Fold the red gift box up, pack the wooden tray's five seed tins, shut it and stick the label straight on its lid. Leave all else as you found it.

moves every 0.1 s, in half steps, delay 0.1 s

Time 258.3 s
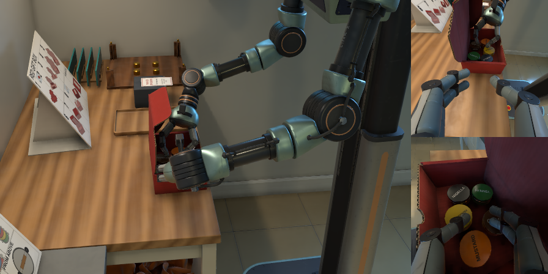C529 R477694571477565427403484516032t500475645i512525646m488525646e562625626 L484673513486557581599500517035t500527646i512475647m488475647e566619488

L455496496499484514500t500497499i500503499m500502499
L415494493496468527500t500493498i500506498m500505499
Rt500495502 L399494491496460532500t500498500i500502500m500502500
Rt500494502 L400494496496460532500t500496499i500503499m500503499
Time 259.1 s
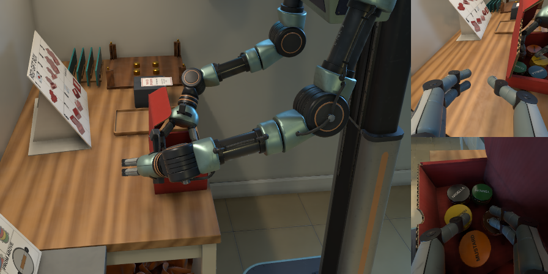C529 R477694571477565427403484516033t500475645i512525646m488524647e562625626 L458671518450552569586524544029t500523645i512478647m488477647e561620494

Rt500494502 L521502540500510494500
Rm500503501 L531502524501512492500t500501500
Rt500493502 L534504518501510492500
L537502522501510492500t500502500
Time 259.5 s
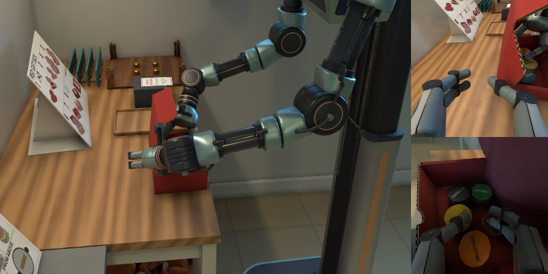C529 R477694571477565428403484516033t500475645i512525646m488524647e562625627 L463671525457554572590521538028t500523645i512477646m488477647e562621499

L535502523501510492500
Rm500504500 L532502525501512492500t500503501
L523504530502512490500
Rt500493502 L511502535502514490500t500505501
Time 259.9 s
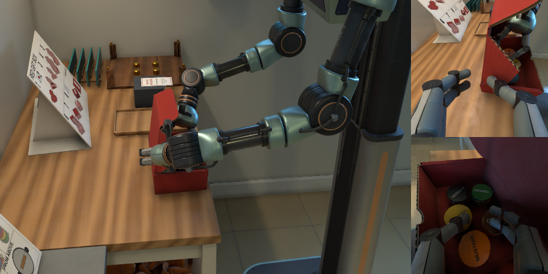C529 R477694571477565427403484516034t500475645i512525646m488526647e562625627 L470672530466556576594515531026t500521644i512477646m488477647e565622501

Rm500500501 L499502540502516490500t500507502
Rm500498500 L491502542501516489500t500507502
Rt500492502 L482500541501514489500t500506502
Rm500497499 L478500537501512492500t500504501
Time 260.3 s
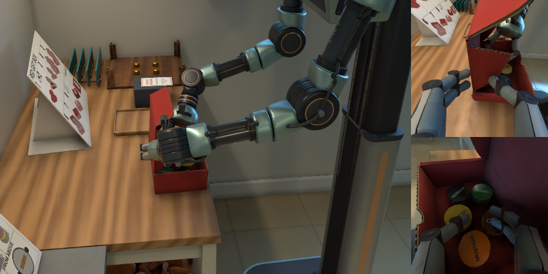C529 R477694571477565427403484516035t500474645i512525646m488527647e562625627 L470673538479557580598507520031t500525646i512477646m488477647e559620504

L484500521t500502500
Rm500497499
Rm500498500 Lt500499500
Lt500498500
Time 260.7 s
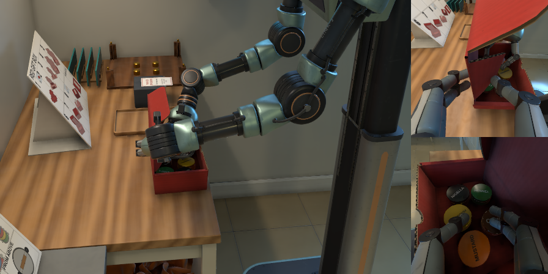C529 R477694571478565427403484516034t500474645i512525646m488525646e562625627 L468673542484557581599505516034t500528646i512477646m488477647e552618507

Lt500497500
L498500501t500499499i500504500m500505499
L495500507i500505500m500506499
L492500509i500505500m500506500
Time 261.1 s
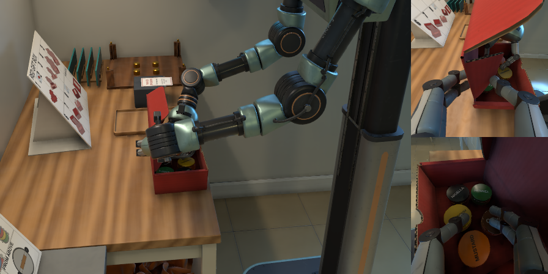C529 R477694571477565427403484516034t500474645i512525646m488524646e562625626 L468673542484557580599505516031t500527646i512479647m488479647e552618507

L492500506i500505500m500504500
L494500505i500505500m500504500
Li500505500m500505500
L500500503i500501500m500505500
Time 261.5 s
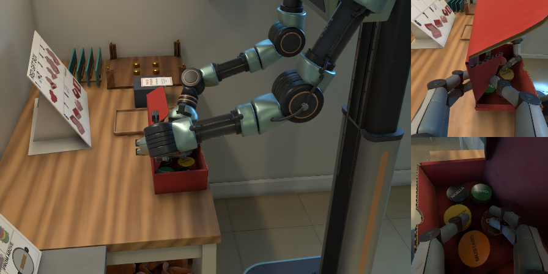C529 R477694571477565427403484516034t500474645i512525646m488524646e562625626 L466673543484557580599505516026t500527645i512484647m488484646e551617507

Rt500494502 Li500501500m500501500
Rm500500501 Lt500488497i500509497m500508497
Lt500476491i500519492m500517492
Lt500468485i500524488m500524488
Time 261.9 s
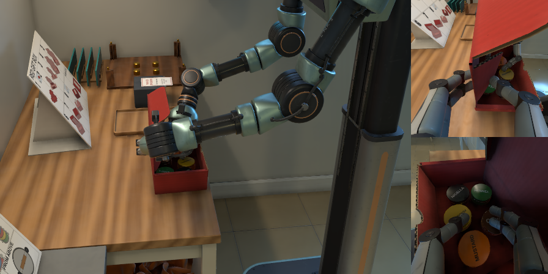C529 R477694572477565427403484516034t500474645i512525646m488524647e562625627 L466673543484557580599505516018t500523644i512487646m488488646e551617507

Rt500495502m500501500 Lt500477489
Lt500482492i500519491m500522489
hold
hold
Rt500495502m500501500 Lt500481490i500519490
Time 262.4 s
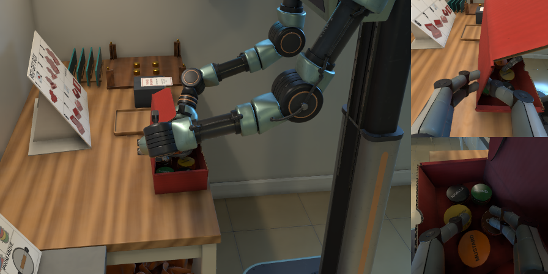C529 R477694571477565427403484516034t500474645i512525646m488525647e562625626 L466673543484557580599505516000t500512642i512495644m488494644e551617508

hold
Rt500495502
hold
Rt500495502
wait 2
L505498493t500490496i500510496m500512495
L507498486t500500499i500501500m500501500
L511500475t500501500i500499500m500499500
L514500464t500502500i500498499m500498499
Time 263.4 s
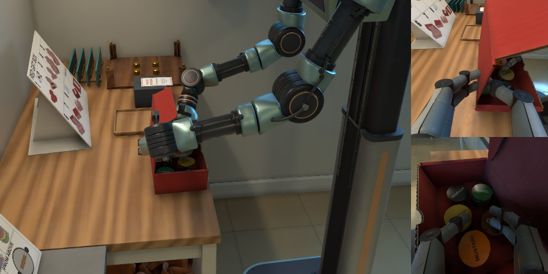C529 R477694571478565427403484516034t500474645i512525646m488525646e562625626 L467673543484557581599505516002t500513642i512494645m488493646e551617507

Rt500496502 L515500459t500503500i500498499m500498499
L511500457500498500500t500509501i500489499m500490499
L508502454500496500500t500512502i500484500m500486500
L507500450500494503500t500509502i500483500m500488501
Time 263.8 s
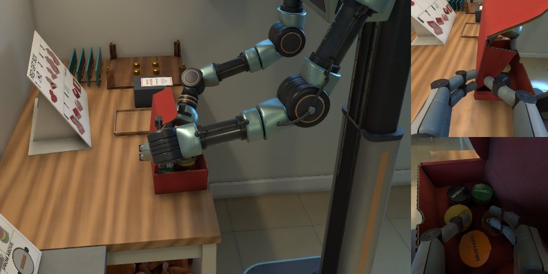C529 R477694571478565427403484516033t500475646i512525646m488526647e562625627 L469673535483557580598505517013t500518642i512487645m488488645e554618502

L511498436499488508500t500503502i500492501m500493501
L519498426498482513500i500498501
Rt500495501 L515498453499488508500
L504498483501496504500
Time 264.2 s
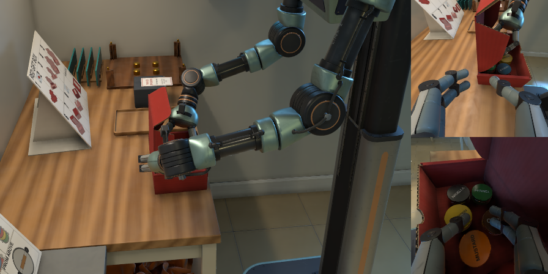C529 R477694571478565427403484516033t500475646i512525646m488526647e562625627 L472672521473557578596510525034t500526645i512474646m488476646e562620494

Rt500494501m500499500 Li500501500
hold
Rt500494502 Lt500501500
hold
